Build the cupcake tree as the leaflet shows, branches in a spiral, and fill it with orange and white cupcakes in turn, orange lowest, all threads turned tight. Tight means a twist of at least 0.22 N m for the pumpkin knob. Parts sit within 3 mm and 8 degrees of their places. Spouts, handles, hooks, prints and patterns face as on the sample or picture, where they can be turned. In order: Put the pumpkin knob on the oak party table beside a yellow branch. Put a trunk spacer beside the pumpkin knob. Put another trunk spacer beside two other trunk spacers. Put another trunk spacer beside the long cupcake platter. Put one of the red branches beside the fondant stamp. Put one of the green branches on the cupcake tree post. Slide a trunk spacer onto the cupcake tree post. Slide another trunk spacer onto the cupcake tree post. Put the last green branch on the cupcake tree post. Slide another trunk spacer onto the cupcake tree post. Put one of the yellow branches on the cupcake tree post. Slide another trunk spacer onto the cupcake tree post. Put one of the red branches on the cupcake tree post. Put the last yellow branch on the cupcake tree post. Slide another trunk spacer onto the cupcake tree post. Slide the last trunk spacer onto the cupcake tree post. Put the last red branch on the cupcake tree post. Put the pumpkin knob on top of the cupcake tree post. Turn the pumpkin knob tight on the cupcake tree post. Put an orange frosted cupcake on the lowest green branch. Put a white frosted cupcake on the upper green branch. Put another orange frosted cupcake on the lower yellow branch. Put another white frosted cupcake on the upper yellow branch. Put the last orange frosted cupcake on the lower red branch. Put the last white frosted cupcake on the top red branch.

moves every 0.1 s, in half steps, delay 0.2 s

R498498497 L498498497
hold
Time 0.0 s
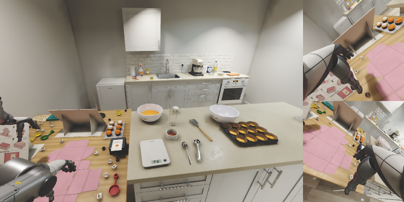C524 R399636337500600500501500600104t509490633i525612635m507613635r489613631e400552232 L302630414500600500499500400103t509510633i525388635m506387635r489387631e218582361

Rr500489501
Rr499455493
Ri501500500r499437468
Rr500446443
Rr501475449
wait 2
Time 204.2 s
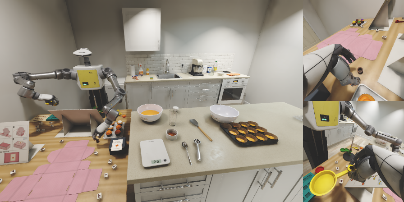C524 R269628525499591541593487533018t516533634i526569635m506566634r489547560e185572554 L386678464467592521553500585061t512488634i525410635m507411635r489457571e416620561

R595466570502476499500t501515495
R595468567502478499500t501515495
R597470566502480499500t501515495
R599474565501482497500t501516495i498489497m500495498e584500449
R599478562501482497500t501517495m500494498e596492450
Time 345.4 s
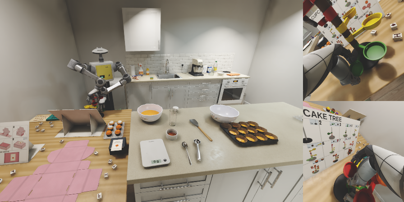C524 R347641553500600500410500455055t513514634i526585636m507585635r489544564e296550594 L350681590500600500499500600055t512487634i526415635m507415635r489455560e417606669

Rt499494500i500507500m500507500r500500502 Lt499506500i500493500m500493500r500501503
Rt499491500i500509500m500510500r500500505 Lt499507500i500491500m500491500r500501506
Rt499494500r500499506 Lr500502508
Rt500498500 Lt500502500m500496500
Rr500500503 Lr500500505
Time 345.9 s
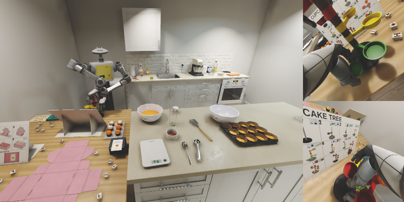C524 R347641553500600500410500456068t512508634i526592635m507592635r489544566e296550594 L350681590500600500499500600067t512492634i526408635m507409635r489456563e417606669

hold
hold
L502496503
hold
R500490504 L502492503
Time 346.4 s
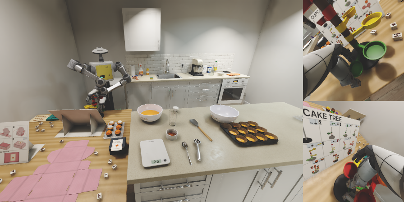C524 R347641553500600500410500456073t511506634i526595635m507596635r489544571e296550594 L350681590500600500499500600073t511494634i526405635m507405635r489456571e417606669

R500462504500494500500 L507462507
R499434506500484500500 L518432517e530452502
R498420511500470500500 L549436542e560450523
R497420514500456500500 L577458565e583466549
R497432514502448499500 L596482576e590484566
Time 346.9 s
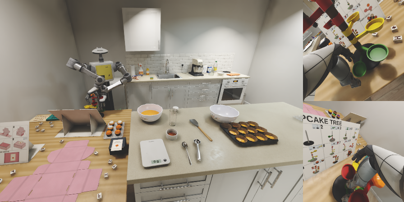C524 R347634553500600500413500451073t511506634i526595635m507596635r489544571e293545595 L352674591500600500499500600073t511494634i526405635m507405635r489456571e421601670

R496448512502444499500 L600500578e586492575
R495460510502444499500 L600502578502498499500e584486584
R495466510502444499500 L600494578e578482588
R494470513502444499500 L598488579e571478592
R495474515502444499500 L598484579503498501500e569468601
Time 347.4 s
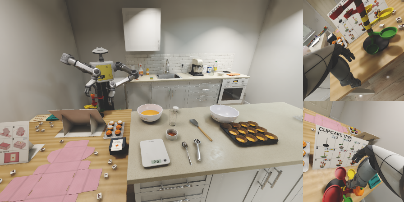C524 R346617556500600502447502415073t511506634i526595635m507596635r489544571e277534598 L377668610500600499499501600073t511494634i526405635m507405635r489456571e446595688

R496476512501446497500 L600480578503496501500e559466603
R496478512501446497500 L600478578502494499500e551462605
R494482513502444499500 L599478577500492500500e542460606
R493486512502444499500 L598480575501488502500e535458610
R495484510502444499500 L596478576503484501500e525460605
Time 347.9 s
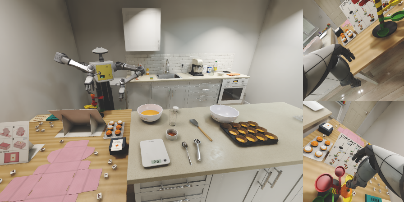C524 R345610559500600503497503400073t511506634i526595635m507596635r489544571e260533600 L404663630500600499496501600073t511494634i526405635m507405635r489456571e464587716

R494484513502444499500 L593480575502480499500e517464601
R494486513500444500500 L581486564502480499500
R491486513500444500500 L564490552502482499500
R490488514502446499500 L534496528
R487488518501446497500 L510498508500496500500
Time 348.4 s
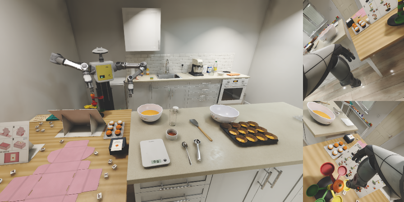C524 R344606562498600502550503413073t511506634i526595635m507596635r489544571e246534604 L430658649500600499480500598073t511494634i526405635m507405635r489456571e471577745

R479488530498444497500e461500518
R469486544498446497500e456498524
R466484550500456496500
R472484549501468497500
R483490530500484500500
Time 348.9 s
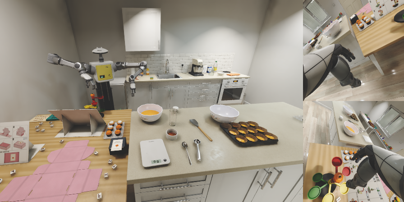C524 R339603569499600500587501450073t511506634i526595635m507596635r489544571e234535609 L435658652500600500476500597073t511494634i526405635m507405635r489456571e471576750

R495496510501494502500
hold
hold
hold
hold
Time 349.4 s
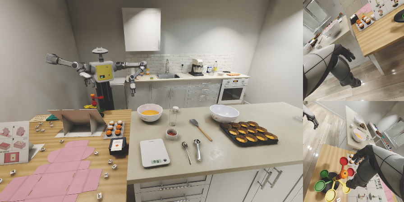C524 R336601575500600499594500465073t511506634i526595635m507596635r489544571e229536612 L435658652500600500476500597073t511494634i526405635m507405635r489456571e471576750

R495498503 L497496502
R495500503
hold
hold
hold
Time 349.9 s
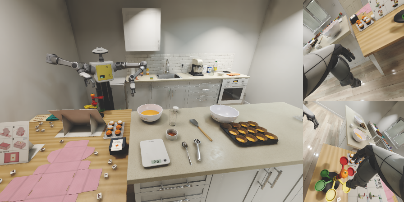C524 R335601575500600500593500464073t511506634i526595635m507596635r489544571e229536612 L434658652500600500476500597073t511494634i526405635m507405635r489456571e471576750

B500501498
B502505491
B504511482
B506517473
B507522464
B509527455
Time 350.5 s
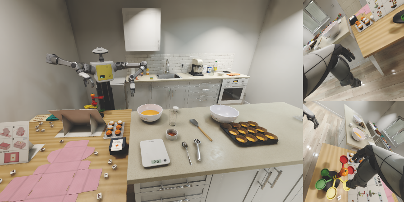C524 R333601575500600500592500462073t511506634i526595635m507596635r489544571e228536615 L434657650500600500478500598073t511494634i526405635m507405635r489456571e474576746

B512531447
B514535441
B515538435
B516541429
B517543426
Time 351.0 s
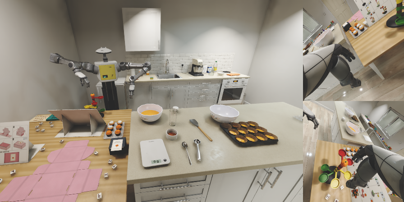C524 R320601578500600500584500446073t511506634i526595635m507596635r489544571e224536636 L433658633500600500496500600073t511494634i526405635m507405635r489456571e489576720

B518545423
B518546421
B518547420
B518546421
B519545422
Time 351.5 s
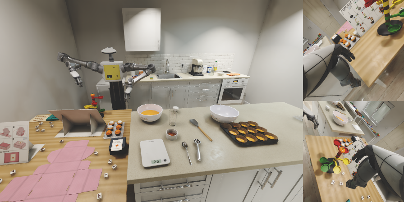C524 R302601585500600500567500426073t511506634i526595635m507596635r489544571e224536670 L425658609500600500522500598073t511494634i526405635m507405635r489456571e502576674

B518543426
B516541430
B514538434
B513535441
B512531448
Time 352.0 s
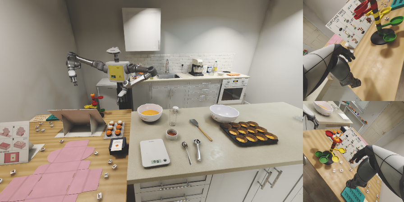C524 R285601598500600500543500410073t511506634i526595635m507596635r489544571e235536702 L410658586500600500549500587073t511494634i526405635m507405635r489456571e503576626

B510526455
B507521464
B505516473
B504511482
B502505491
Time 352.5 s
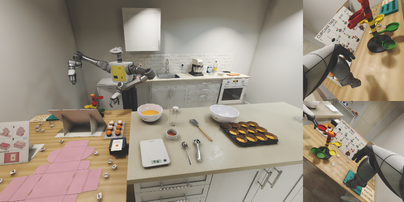C524 R276601610499600500524500403073t511506634i526595635m507596635r489544571e246536721 L395658573500600500566500575073t511494634i526405635m507405635r489456571e495576596

hold
hold
hold
hold
hold
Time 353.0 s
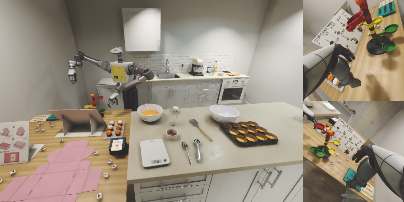C524 R274601614500600500519500402073t511506634i526595635m507596635r489544571e249536724 L391658570500600500570500572073t511494634i526405635m507405635r489456571e493576591

L508508464509496492500
L515518426518492484500
L519522400521490482500
L528522387521488482500
L536518382516488485500
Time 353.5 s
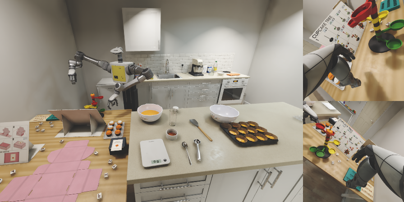C524 R274601614499600500519500402073t511506634i526595635m507596635r489544571e249536724 L393660563506600507567491573073t511494634i526405635m507405635r489456571e489573589

L543514385510490489500e451490479
L553508390501494497500e471500488
L562504394490496506500e496510498
L572506401478498514500
L576510411470498517500
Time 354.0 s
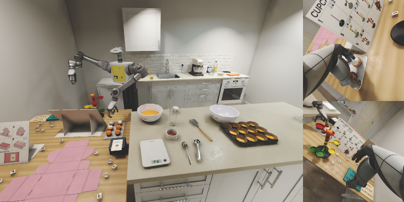C524 R273602614500600500519500402073t511506634i526595635m507596635r489544571e249536724 L403665531515596522559474577073t511494634i526405635m507405635r489456571e477568583

L562526437473500517500
L545540462478502514500
L524530485
L506510498495500503500
hold
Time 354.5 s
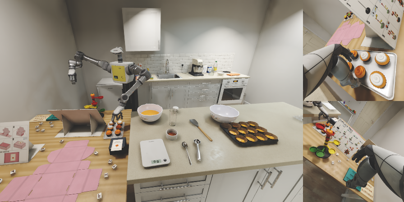C524 R274601614500600500519500402073t511506634i526595635m507596635r489544571e249536724 L417669510502600504560496580073t511494634i526405635m507405635r489456571e485577586

hold
hold
L502500503
hold
L499502503
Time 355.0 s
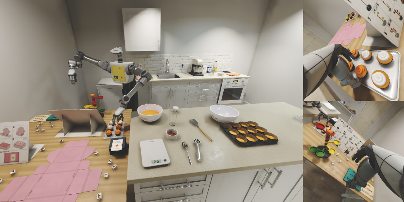C524 R274601614500600500519500402073t511506634i526595635m507596635r489544571e249536724 L418672508500600500560500580073t511494634i526405635m507405635r489456571e486579587

hold
hold
hold
L497512499t501497500i500504500m500504500
L494526494t501495500i500505500m500505500
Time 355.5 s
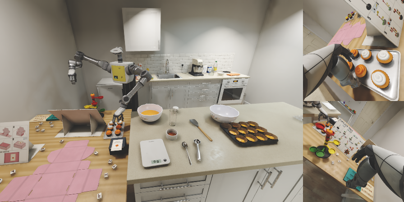C524 R274601614500600500519500402073t511506634i526595635m507596635r489544571e249536724 L419673508500600500560500580073t511494634i526405635m507405635r489456571e486580587

L493534497
L497534499t500496500
L498534501t500499500
L498534501
L499534503
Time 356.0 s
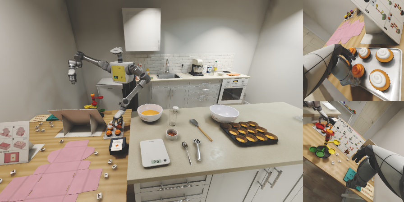C524 R274602614500600500519500402073t511506634i526595635m507596635r489544571e249536724 L417680507500600501560500580063t512489634i526409635m507409635r489456571e483585586

L501530502
L501518502
hold
hold
hold
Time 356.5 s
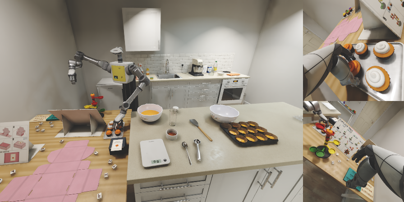C524 R274601614500600500519500402073t511506634i526595635m507596635r489544571e249536724 L417688507500600500560500580063t512489634i526410635m507409635r489456571e481591585

hold
hold
L499496503
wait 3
Lt501497500i500504500m500503500
Lt501494500i500507500m500507500
Lt502490500i500510500m500510500
Lt502489500i500511500m500511500
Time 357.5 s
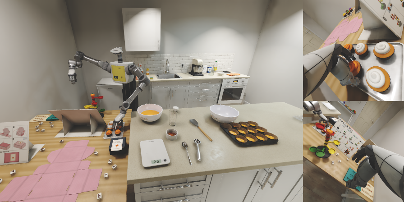C524 R274601614500600500519500402073t511506634i526595635m507596635r489544571e249536724 L417688507500600500560500580062t512489634i526410635m507410635r489456571e481591585

Lt502490500i500505500m500505500
Lt500498500i499500500m500500499
Lt500497499m500500499r500500498
Lt500497499i499501499r500500497
Lt500496500i500504500m500504500
Lt500496500r500500497
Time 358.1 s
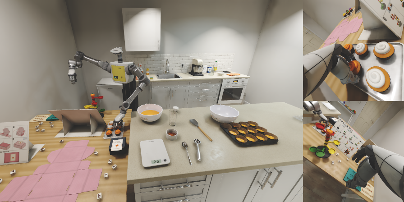C524 R274601614500600500519500402073t511506634i526595635m507596635r489544571e249536724 L417688507500600500560500580048t513482634i525418636m507417635r489456571e481591585

hold
hold
hold
L497464507500498500500e500472496
L493430514500496500500
L480410532500490500500
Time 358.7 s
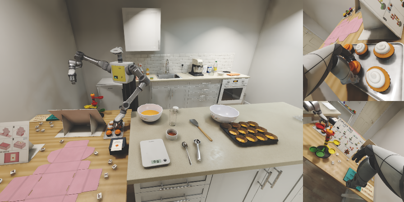C524 R274601614500600500519500402073t511506634i526595635m507596635r489544571e249536724 L417688507500600500560500580046t513482634i526420636m507419635r489456566e481591585

L470410553502482499500
L458422567502476499500t500495499i500501499r500499499
L449440580502470499500
L445458588502468499500e496494498
L441470590503468498500e478496488
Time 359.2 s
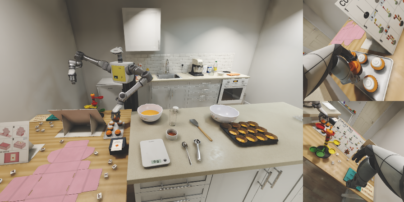C524 R274601614500600500519500402073t511506634i526595635m507596635r489544571e249536724 L411667517500600500549500587046t513482634i526420636m507419635r489456566e489581588

L441482593503466498500e464506480
L438490597502466499500
L439494598503470501500t499497500
L442498599503474501500t499497500
L441514597500484500500t499497500
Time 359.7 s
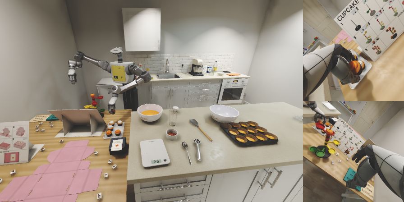C524 R274602614500600500519500402073t511506634i526595635m507596635r489544571e249536724 L396660542500600501519499598045t513481634i526420635m507419635r489455565e484582586

L441530593498494501500t499495499i500502500e438542481
L438542585501498502500t499495499
L431544578501498502500t499495499m500503499
L420530572500496500500t499496500
L412512571502496499500t499496500e390540492
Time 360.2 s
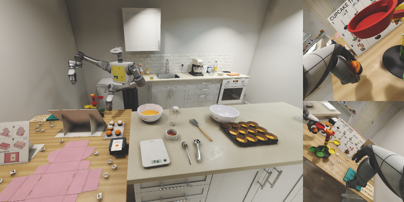C524 R274601614500600500519500402073t511506634i526595635m507596635r489544571e249536724 L379665567499600501506499600045t513481634i526420635m507419635r489455565e468593581

L407494567501496497500t499496500i500502500e384520493
L410484560t499496500e387516501
L430500547499498498500t499496499e412518507
L453518530t499496499
L480516513498500501500t499495499
